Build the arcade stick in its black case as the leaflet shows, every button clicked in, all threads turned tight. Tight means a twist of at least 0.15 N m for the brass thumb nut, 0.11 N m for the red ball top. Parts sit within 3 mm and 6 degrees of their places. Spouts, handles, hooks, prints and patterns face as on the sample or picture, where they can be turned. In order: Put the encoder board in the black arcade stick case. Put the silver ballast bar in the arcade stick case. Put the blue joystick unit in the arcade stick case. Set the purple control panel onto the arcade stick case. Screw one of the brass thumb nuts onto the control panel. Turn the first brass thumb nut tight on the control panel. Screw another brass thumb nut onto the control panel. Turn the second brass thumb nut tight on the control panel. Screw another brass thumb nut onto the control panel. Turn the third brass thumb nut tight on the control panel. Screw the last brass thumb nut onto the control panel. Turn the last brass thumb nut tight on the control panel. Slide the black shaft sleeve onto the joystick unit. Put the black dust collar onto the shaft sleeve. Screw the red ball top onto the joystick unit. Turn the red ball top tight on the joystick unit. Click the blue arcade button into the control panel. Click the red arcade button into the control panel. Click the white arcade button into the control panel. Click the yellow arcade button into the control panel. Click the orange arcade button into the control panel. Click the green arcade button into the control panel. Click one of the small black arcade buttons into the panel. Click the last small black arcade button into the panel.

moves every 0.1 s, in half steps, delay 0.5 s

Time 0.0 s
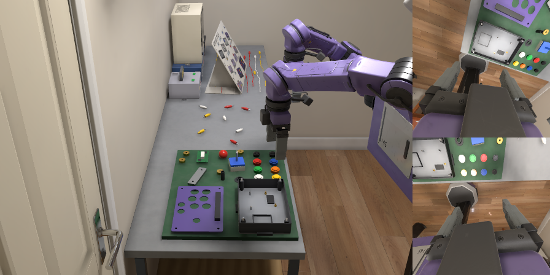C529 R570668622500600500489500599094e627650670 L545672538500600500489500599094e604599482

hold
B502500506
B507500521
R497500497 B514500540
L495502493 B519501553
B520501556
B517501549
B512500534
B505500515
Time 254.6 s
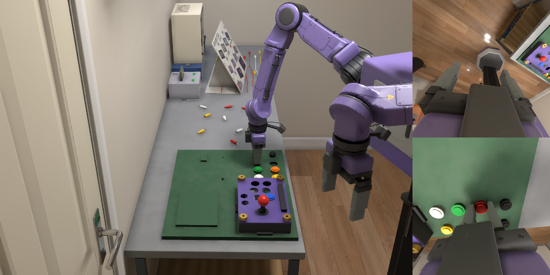C529 R542738628500600500499500600029e569604637 L565650445500600500469500595094e645582422

hold
hold
hold
R500494500
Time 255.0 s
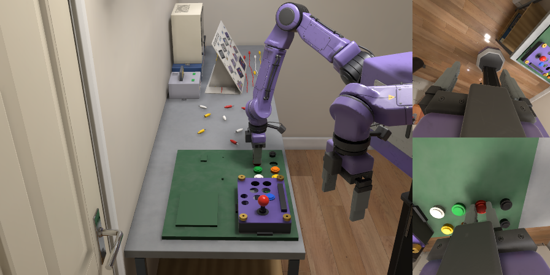C529 R542738627500600500499500600023e568604637 L565650444500600500469500595094e645582422

R500478500
R500460494
R499448486
R498446459
R493448425e494454458
R489452387e475456434
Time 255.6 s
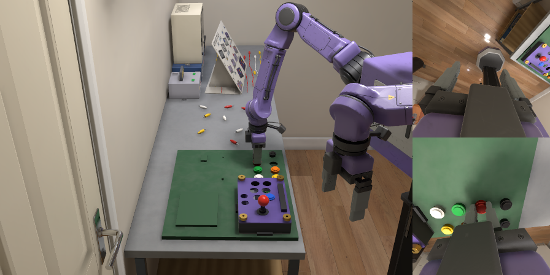C529 R542736628500600500499500600023e569603637 L565650445500600500469500595094e645582422

R487458362e464458413
R487464344e458464398
R488470336e459472391
R490474333e462480391
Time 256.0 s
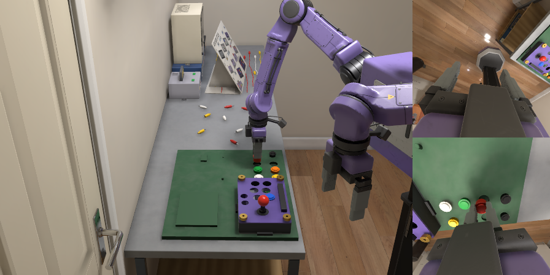C529 R541729622500600500500500600023e571596633 L565650445500600500469500595094e645582422

R489480332e466488392
R489486335e468498396
R487494341e471508401
R490504362e474516414
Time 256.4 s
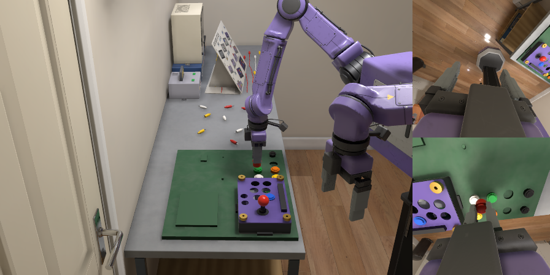C529 R539722599500600501500499600023e564590617 L565650445500600500469500595094e645582422

R491514394
R495518432
R496518465
R496514486
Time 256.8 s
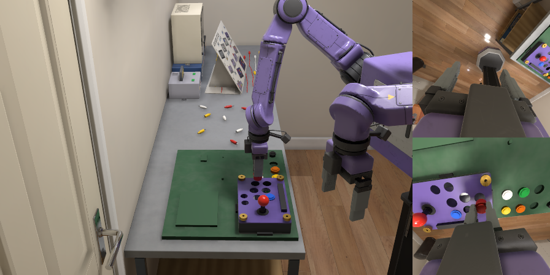C529 R536720570500600501499499600023e559588599 L565650445500600500469500595094e645582422

hold
R498504499
R500502500
hold
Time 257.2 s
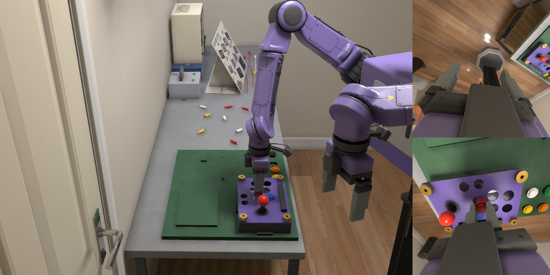C529 R536722559500600500500500600023e556592590 L565650444500600500469500595094e645582422

hold
hold
hold
R497502500
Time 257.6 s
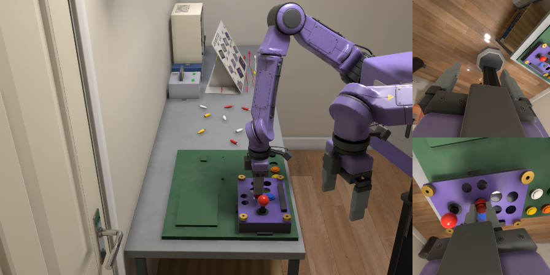C529 R536723559500600500499500600023e555592589 L565650445500600500469500595094e645582422

R496504499
R497510497
R498512499
R500514500
R502516501
R500520500
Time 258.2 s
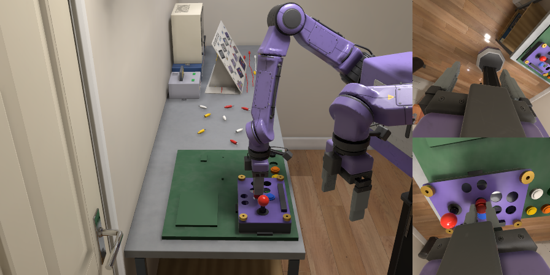C529 R535724559500600500499500600023e555593589 L565650445500600500469500595094e645582422

R500520500
R498516499
R500514500
R500514500
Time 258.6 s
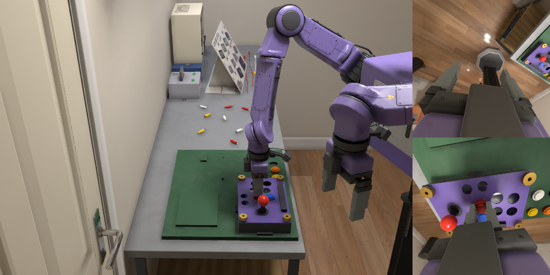C529 R535725559500600500499500600023e554594588 L565650445500600500469500595094e645582422

R500514500
R500520500
R500524500
R500528500
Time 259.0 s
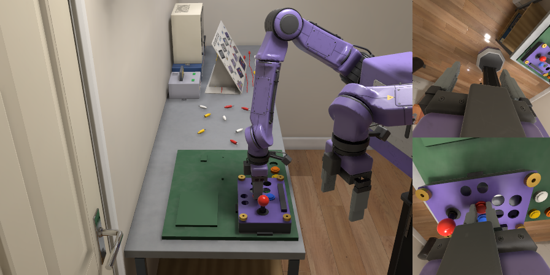C529 R535728559500600500500500600023e553596586 L565650445500600500469500595094e645582422

R500528500
hold
hold
R500526500500500497510
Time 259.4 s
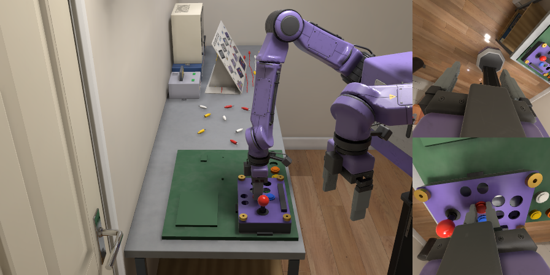C529 R535729559500600500499500600023e553596585 L566650445500600500469500595094e645582422

R500516500500500497506
R500502500
R500488506
R503474515500502500500
